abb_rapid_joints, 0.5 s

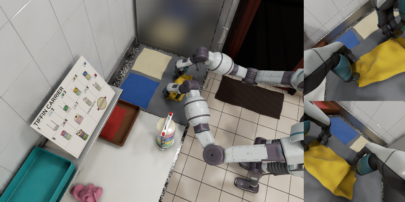R joints 65 22 -19 91 26 -84 11, 865 -214 49, 0 1 -100, 99 15 0, 0, tips 23 58 152, 30 74 154, 6 55 152. L joints 85 20 -62 86 30 -79 52, 857 -25 26, 0 -1 -100, -100 5 0, 43, tips 21 -26 153, 30 -90 154, 6 -90 155. Torso joints 446. Base. Camera 624 895 1519, 20 -47 -86, -92 -40 0
T_ROB_R: MoveAbsJ [65.0,21.5,-18.8,90.8,26.5,-84.0,10.7], vmax, fine, tool0;
T_ROB_R: g_MoveTo 0.0;
T_ROB_R: Set_thumb [22.8,58.1,151.5];
T_ROB_R: Set_index [30.2,74.4,153.6];
T_ROB_R: Set_middle [6.4,55.4,152.4];
T_ROB_L: MoveAbsJ [84.6,20.0,-61.8,86.3,29.7,-78.7,52.2], vmax, fine, tool0;
T_ROB_L: g_MoveTo 43.3;
T_ROB_L: Set_thumb [21.5,-26.1,153.0];
T_ROB_L: Set_index [30.2,-89.6,154.3];
T_ROB_L: Set_middle [5.9,-90.0,154.7];
Set_torso [445.6];
Set_base [0.0,0.0,0.0];

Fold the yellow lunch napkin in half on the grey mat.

T_ROB_R: Set_thumb [24.5,76.3,143.5];
T_ROB_R: Set_index [29.6,64.0,150.2];
T_ROB_R: Set_middle [6.7,52.3,150.7];
T_ROB_L: MoveAbsJ [84.3,19.9,-61.9,86.1,29.3,-78.4,52.2], vmax, fine, tool0;
T_ROB_L: g_MoveTo 43.4;
T_ROB_L: Set_thumb [21.7,-26.0,153.0];
T_ROB_L: Set_index [30.2,-89.7,154.3];
T_ROB_L: Set_middle [6.0,-90.1,154.6];
Set_base [-0.1,0.0,0.0];
